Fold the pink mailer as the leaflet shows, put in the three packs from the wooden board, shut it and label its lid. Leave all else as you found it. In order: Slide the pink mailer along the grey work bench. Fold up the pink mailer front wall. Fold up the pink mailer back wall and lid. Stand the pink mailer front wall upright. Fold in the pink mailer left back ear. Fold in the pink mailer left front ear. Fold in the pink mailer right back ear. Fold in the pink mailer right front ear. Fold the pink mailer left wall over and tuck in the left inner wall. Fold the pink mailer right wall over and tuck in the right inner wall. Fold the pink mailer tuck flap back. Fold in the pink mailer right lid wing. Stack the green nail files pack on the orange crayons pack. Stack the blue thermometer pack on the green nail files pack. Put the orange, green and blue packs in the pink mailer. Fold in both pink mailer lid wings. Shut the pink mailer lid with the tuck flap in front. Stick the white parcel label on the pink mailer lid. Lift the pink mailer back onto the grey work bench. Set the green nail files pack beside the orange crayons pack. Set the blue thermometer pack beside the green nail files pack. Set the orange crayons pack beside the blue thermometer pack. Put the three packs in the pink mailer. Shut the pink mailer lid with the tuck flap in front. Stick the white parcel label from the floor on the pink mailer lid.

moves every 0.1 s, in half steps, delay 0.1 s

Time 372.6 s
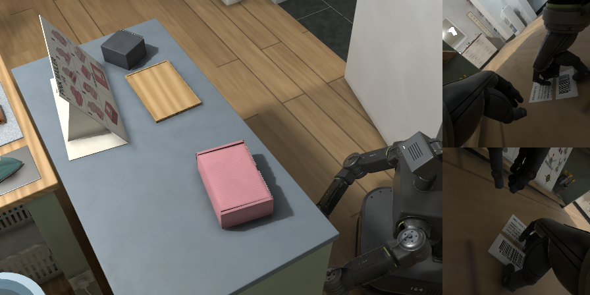C548 R556999579494600502405494530029t513511591i513568592m505537563r492534555l482533550e629959626 L538999562491595530528531409009t513472605i518450605m503451606r490450602l477448592e580935472

hold
hold
hold
Rt499505495
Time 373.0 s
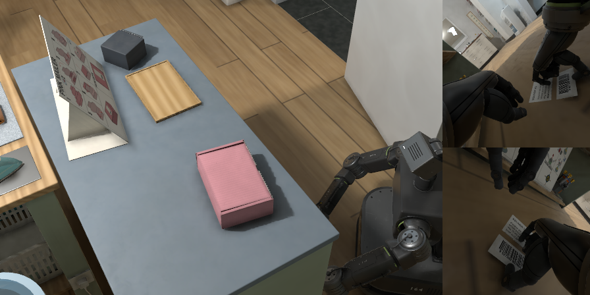C548 R556999579494600502405494530029t513511591i513568592m505537563r492534555l482533550e629959626 L538999562491595530528531409009t513472605i518450605m503451606r490450602l477448592e580935472

R489492504
hold
Rt499504496
hold
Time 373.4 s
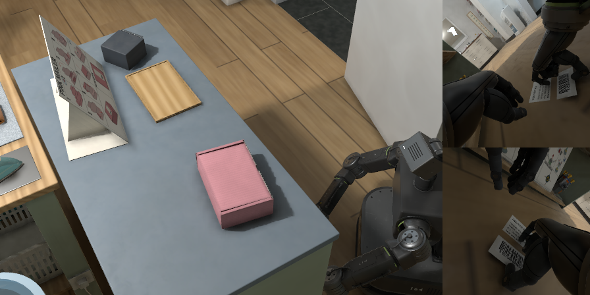C548 R555999579494600502405494530028t513512591i513568592m505537563r492534555l482533550e629959626 L538999562491595530528531409009t513472605i518450605m503451606r490450602l477448592e580935472

hold
R493496503t499503496
R497496503
R506500500
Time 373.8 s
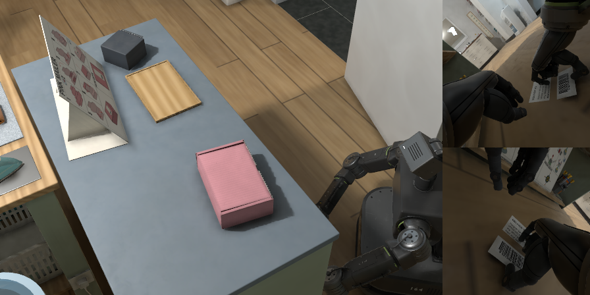C548 R555999579494600502405494530028t513511591i513568592m505537563r492534555l482533550e629959626 L538999562491595530528531409009t513472605i518450605m503451606r490450602l477448592e580935472

R514502497e504500505
R514502497
Rt499499498
Rt499497499
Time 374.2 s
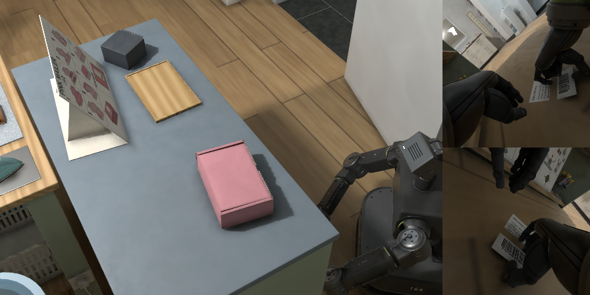C548 R557999578493600502405493531023t513516589i513568592m505537563r492534555l482533550e629959626 L538999562491595530528531409009t513472605i518450605m503451606r490450602l477448592e580935472

Rt500495501
hold
Rt501496501
Li500498501m500499500
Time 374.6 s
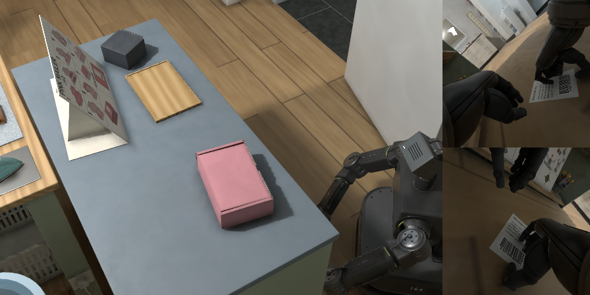C548 R557999578494600502405493531028t512512590i513568592m505537563r492534555l482533550e630959627 L538999562491595530528531409009t513472605i518450605m503451606r490450602l477448592e580935472

Lt500509501i501488502m500493501r500504498l501501500
Lt500523501i501479502m501485502r501514486l504509495
Lt500533499i502469499m501469501r502517471l506518481
Lt500528498i502473497m502468499r503512463l505518465
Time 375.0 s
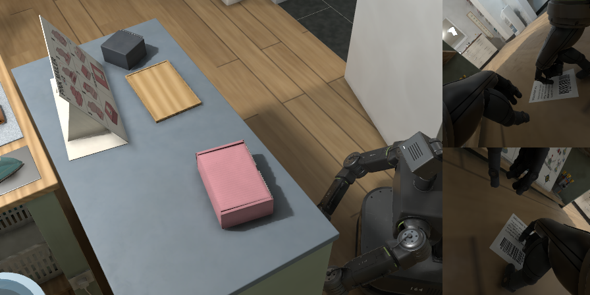C548 R557999578494600502405493531029t513511590i513568592m505537563r492534555l482533550e630959626 L538999562491595530528531409047t513492606i519429608m504434608r491464587l480459585e580935472

Li501482497r501503472l502508466
Lt500509498m501489498r500498483
Lr500499493l500499494
Lr500499497l500499498
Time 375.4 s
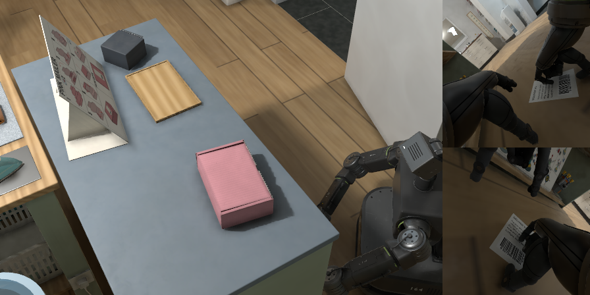C548 R557999578494600502405493531029t513511590i513568592m505537563r492534555l482533550e630959626 L538999562491595530528531409081t513510604i520411604m505411606r492466557l482468552e580935472

R501498504 L513502499506498500500t500492501i500508501m500505500
R503500514 L532508500519496499500t500489501i500512501m500511500
R506500521 L547512499531492497500t500488501i500513501m500511500l500500499
R507500523 L555514498539490496500t500489500i500511500m500511500
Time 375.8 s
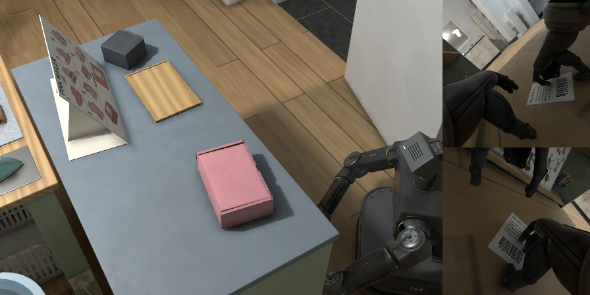C548 R558999580494600502405493531029t513511590i513568592m505537563r492534555l482533550e630959628 L543999562492592537530538413065t513500605i520423606m505420606r492466556l482467550e585942469

R506500521 L556514495542488497500t500489500i500511500m500511500
R505502519 L557516493542488497500t500489500i500510500m500512500
R502504512 L555520493540488497500t500488500i500511500m500512500
L555526498537488496500t500490500i500511500m500513500
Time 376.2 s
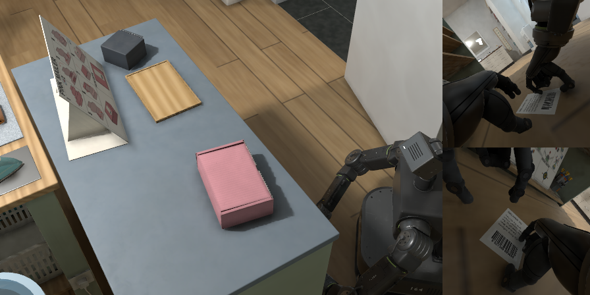C548 R559999583494600502405493531029t513511590i513568592m505537563r492534555l482533550e632958630 L551999563491583555536554424042t513488605i520434606m505433606r492466556l482467550e599956465

L545528504532490498500t500492500i500506500m500506500
L530528510t500496500i500504500m500505500
L518526514t500500499m500502499
L510522515t500495499i500504499m500505499r500500499l500500499
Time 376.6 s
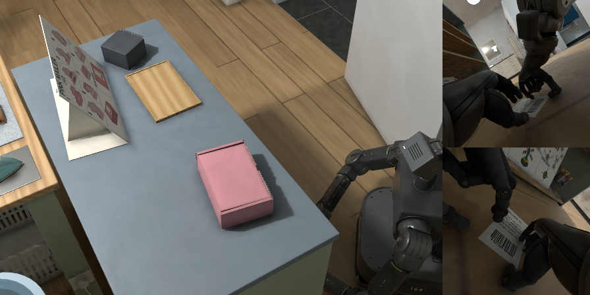C548 R559999583494600502405493531029t513511590i513568592m505537563r492534555l482533550e632958630 L558999564489573567540565435024t513479605i520443606m505443606r492466556l482467550e617970470

L505516513502498499500t500499500i500500499m500501500l501500500
R501498502 Li500499500
Ll500500501
hold
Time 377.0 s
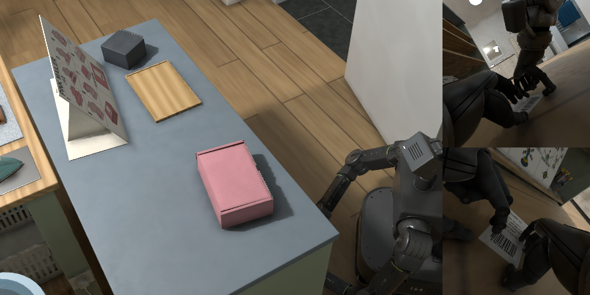C548 R559999583494600502405493531029t513511590i513568592m505537563r492534555l482533550e632958630 L559999566489573568541566436022t513478605i520443605m505444605r492466555l482467550e619972473

hold
R500502500
R498504501
R496502500
R494502502
R493502503
R493502503
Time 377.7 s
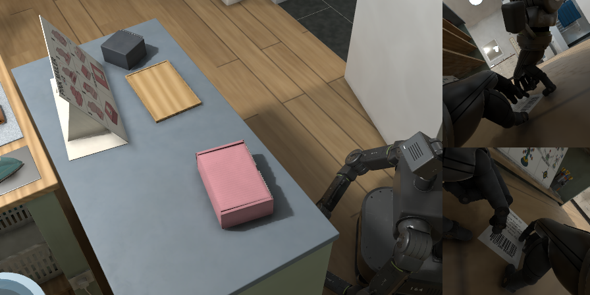C548 R558999584494600502405493531029t513510591i513568592m505537563r492534555l482533550e632958630 L559999566489573568541566436022t513478605i520443606m505444605r492466555l482467550e619972473

R493502503
R493502503
R493502503
R493502503
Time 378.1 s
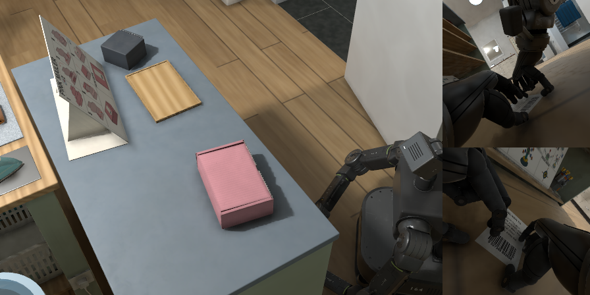C548 R557999584494600502405493531030t513510591i513568592m505537563r492534555l482533550e631958630 L559999566489573568541566436022t513478605i520443606m505444605r492466555l482467550e619972473

Rt500501500
Rt500502500
hold
Rt500503500
Rt500504499
hold
Rt500505499
R496502501t500505499
R494500502
R493496503t500505499
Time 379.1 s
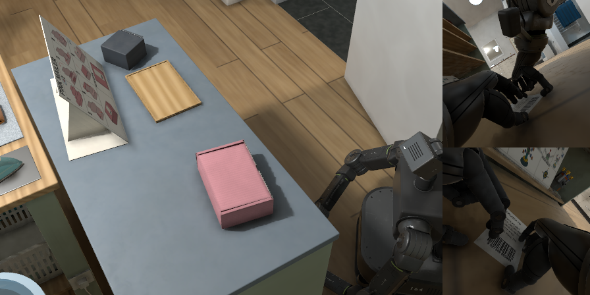C548 R557999584494600502405494531030t513509591i513568592m505537563r492534555l482533550e631958630 L559999566489573568541566436022t513478605i520443606m505444605r492466555l482467550e619972473

R491496504
Rt500506498
hold
Rt500507497
Rt500508496
hold
Rt500508496
hold
Rt500508495
R491496504
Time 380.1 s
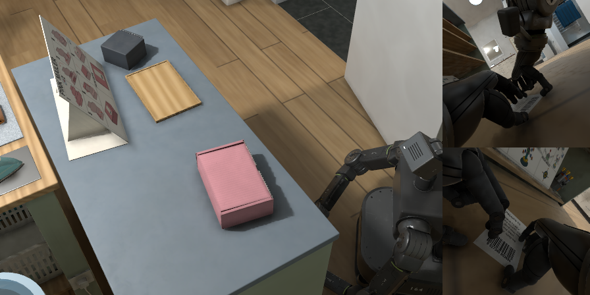C548 R557999584494600502405494530030t513510592i513568592m505537563r492534555l482533550e631958630 L559999566489573568541566436022t513478605i520443606m505444605r492466555l482467550e619972473

R491494504t499508495
Rt499508495
hold
Rt499508494
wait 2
Rt499508493
hold
R488492502
R488490502
hold
Rt499507494
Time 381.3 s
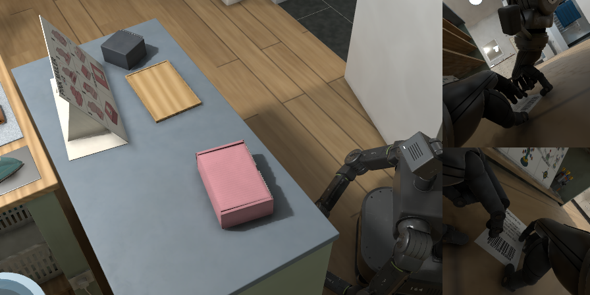C548 R557999584494600502405494530029t513511592i513568592m505537563r492534555l482533550e631958630 L559999566489573568541566436022t513478605i520443606m505444605r492466555l482467550e619972473

hold
hold
hold
hold
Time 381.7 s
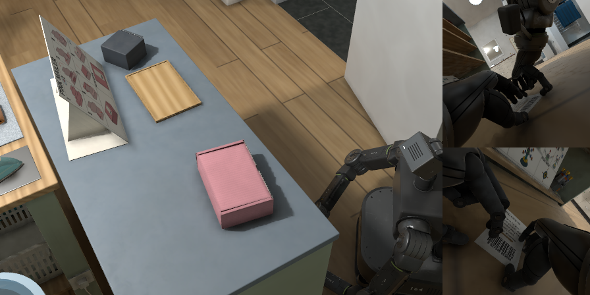C548 R557999584494600502405494530029t513511592i513568592m505537563r492534555l482533550e631958630 L559999566489573568541566436022t513478605i520443606m505444605r492466555l482467550e619972473

R489490504
hold
Rt499506495
hold
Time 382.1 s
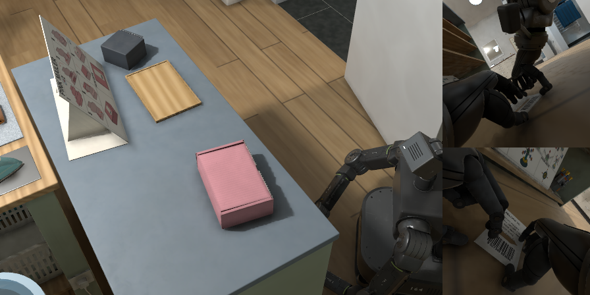C548 R557999584494600502405494530029t513511592i513568592m505537563r492534555l482533550e631958630 L559999566489573568541566436022t513478605i520443606m505444605r492466555l482467550e619972473

hold
R489494504501500504500
R489492504501500508500
R491486504505500518500t499506495
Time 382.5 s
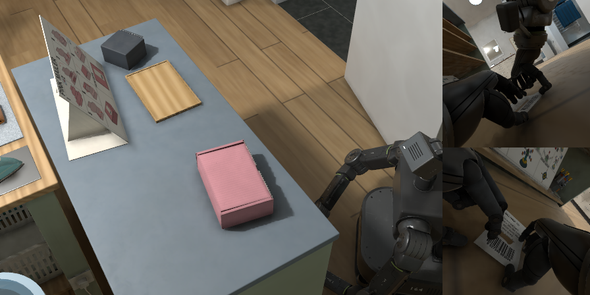C548 R557999584493600502405492530029t513510592i513568592m505537563r492534555l482533550e632958630 L559999566489573568541566436022t513478605i520443606m505444605r492466555l482467550e619972473

R491482504508500525500e508502503
R491484504506500521500
R491488504
hold
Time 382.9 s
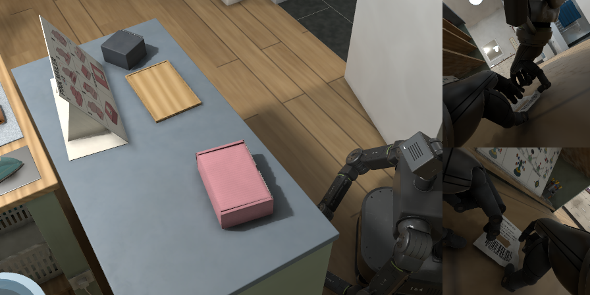C548 R557999584483598505406482530029t513511591i513568592m505537563r492534555l482533550e633958631 L559999566489573568541566436022t513478605i520443606m505444605r492466555l482467550e619972473

R489498504501502504500t498505496
hold
hold
Rt499504497
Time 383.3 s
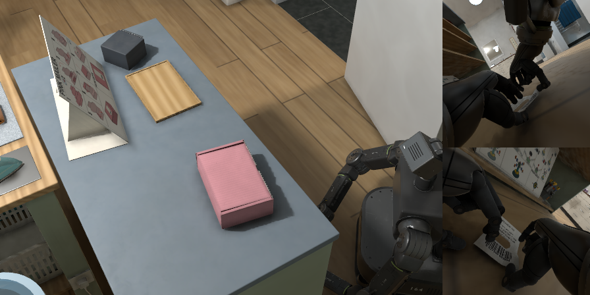C548 R557999584482598505407481530028t513511590i513568592m505537563r492534555l482533550e633958631 L559999566489573568541566436022t513478605i520443606m505444605r492466555l482467550e619972473

R490498506501500504500 L501500502
L500500506
R491496505502500506500 L495500519
R491494505504500509500 L487500537
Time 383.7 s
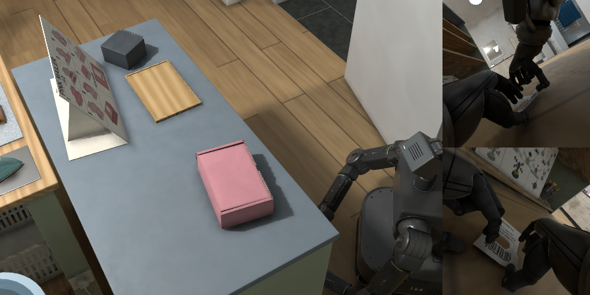C548 R557999584481598506407480530029t513511590i513568592m505537563r492534555l482533550e633958631 L558999567489573568541566436022t513478605i520443606m505444605r492466555l482467550e618972474

R491492504504500509500 L486498542e475496535
L490500530
hold
hold
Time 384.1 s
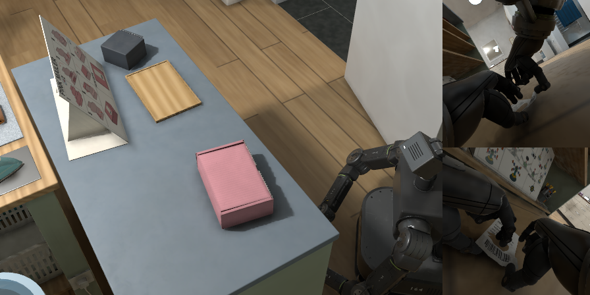C548 R557999584478597507407477530028t513512590i513568592m505537563r492534555l482533550e634958631 L557999572489573568541566436022t513478605i520443606m505444605r492466555l482467550e615971479

Rt499503498 L500498500
hold
hold
Rt499502498 Le484492491
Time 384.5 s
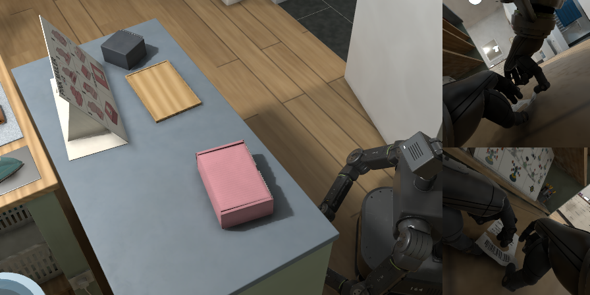C548 R556999584478597507407477530028t513512590i513568592m505537563r492534555l482533550e634958631 L557999572489573568541566436022t513478605i520443606m505444605r492466555l482467550e615971478

Le470484484
Le460478481
R493502505 Le461476483
Le463474487
